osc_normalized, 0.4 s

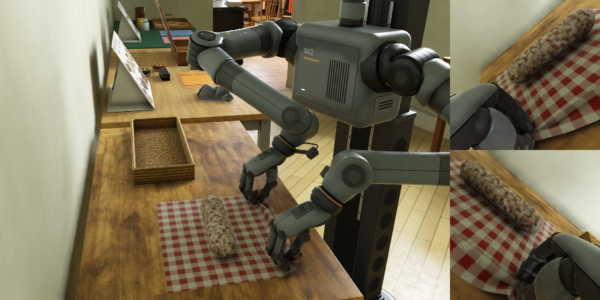R 384 57 15, 3 -1 -100, 93 -37 3, 0, tips 18 44 120, 25 59 123, 6 59 123, -14 58 121. L 480 278 14, 3 0 -100, -93 37 -3, 0, tips 18 -42 120, 24 -56 122, 6 -58 123, -13 -57 121. Base. Camera 1006 827 578, -51 -76 -40, -83 55 1

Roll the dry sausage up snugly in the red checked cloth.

[0.008, 0.002, 0.005, 0.000, 0.000, 0.000, 1.00, -0.001, 0.006, -0.005, 0.000, -0.008, -0.003, 0.000, 0.000, 0.000, 0.001, -0.006, 0.000, 0.005, -0.002, 0.009, 0.000, 0.000, 0.000, 1.00, -0.001, -0.014, 0.002, 0.000, 0.006, 0.002, 0.000, 0.016, 0.000, 0.001, 0.008, 0.000, 0.000, 0.000, 0.000]
